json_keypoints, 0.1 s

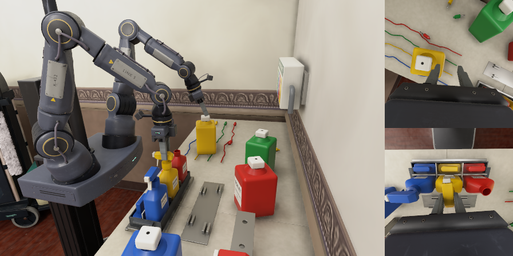R 385 -52 209, 0 -1 -100, -8 100 -1, 23. L 437 342 252, 35 13 -93, 35 -94 0, 43. Base. Camera 707 -747 593, -28 89 -35, 96 28 -4
{"right": {"points": [384.8, -51.8, 329.1, 386.8, -73.9, 209.2, 383.3, -30.9, 209.0]}, "left": {"points": [395.9, 326.5, 364.0, 448.6, 312.8, 252.4, 426.2, 371.9, 252.5]}, "base": [0.0, 0.0, 0.000]}

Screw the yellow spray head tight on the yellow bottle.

{"right": {"points": [384.9, -51.9, 328.5, 385.7, -62.7, 208.6, 384.4, -42.5, 208.5]}, "left": {"points": [395.9, 326.6, 363.9, 448.5, 313.0, 252.3, 426.2, 372.0, 252.5]}, "base": [-0.2, 0.0, 0.000]}
